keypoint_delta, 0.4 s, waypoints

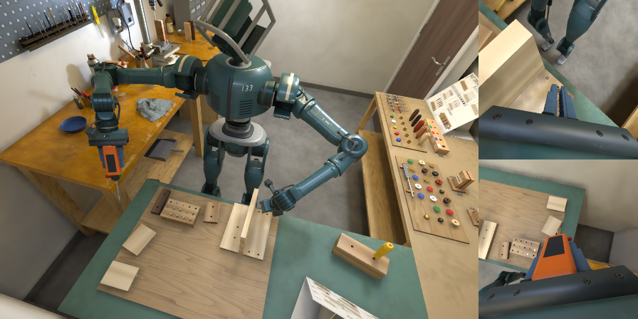R -403 634 535, 1 89 -46, -98 -8 -18, 42. L 173 877 527, -11 91 41, 97 0 26, 6. Base. Camera 978, 4 74 67, 100 -5 0

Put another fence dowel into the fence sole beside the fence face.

R500499500491499498511500502 L501532501494500497506499500 B500500500
